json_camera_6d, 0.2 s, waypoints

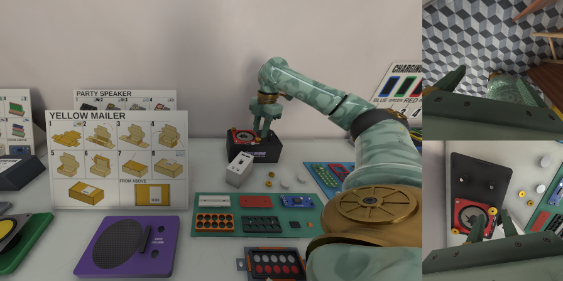R 187 -34 595, -1 83 56, 46 50 -73, 34. L -415 591 243, 0 83 56, 59 -45 67, 110. Base. Head -44 34. Camera 1267, 0 -83 -56
{"right": {"position": [0.187, -0.034, 0.595], "rotation": [0.889, -0.251, 0.384, 0.459, 0.504, -0.732], "gripper": 0.034}, "left": {"position": [-0.415, 0.591, 0.243], "rotation": [-0.806, -0.329, 0.491, 0.591, -0.455, 0.666], "gripper": 0.110}, "base": [0.000, 0.000, 0.000], "head": [-0.766, 0.593]}

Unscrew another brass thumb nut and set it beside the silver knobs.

{"right": {"position": [0.188, -0.033, 0.596], "rotation": [0.890, -0.250, 0.382, 0.456, 0.504, -0.733], "gripper": 0.034}, "left": {"position": [-0.415, 0.591, 0.244], "rotation": [-0.806, -0.329, 0.491, 0.591, -0.455, 0.666], "gripper": 0.110}, "base": [0.000, 0.000, 0.000], "head": [-0.766, 0.593]}
